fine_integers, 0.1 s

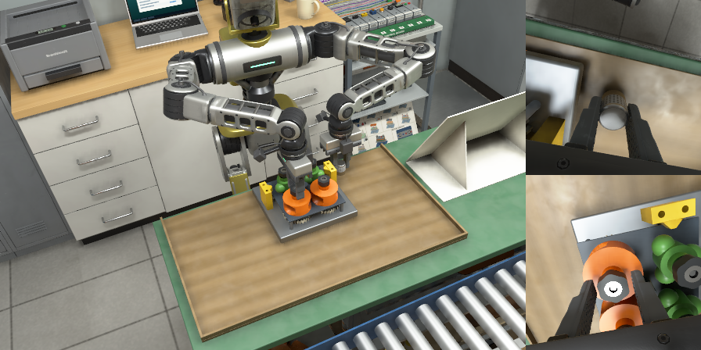R 503 -30 135, 0 0 -100, -99 -12 0, 41. L 356 151 40, 0 0 -100, -11 99 0, 28. Base. Camera 1457 -288 1065, -74 14 -66, 26 96 -9
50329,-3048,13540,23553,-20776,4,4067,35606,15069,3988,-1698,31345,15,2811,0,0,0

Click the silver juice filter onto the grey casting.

50369,-3403,15863,23483,-20866,8,4067,35560,13924,7183,-1698,31335,7,1768,5,2,1
